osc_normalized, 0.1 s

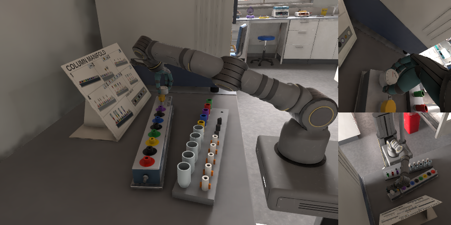R 551 -189 102, 0 0 -100, -47 -88 0, 37, tips 11 9 105, 20 59 106, 5 58 105. Base. Camera 333 674 431, 20 -87 -44, -98 -21 -4

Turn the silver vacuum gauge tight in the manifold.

[-0.003, 0.001, 0.000, 0.000, 0.000, 0.000, 0.45, 0.000, 0.000, 0.000, 0.000, 0.000, 0.000, 0.000, 0.000, 0.000, 0.000, 0.000, 0.000]
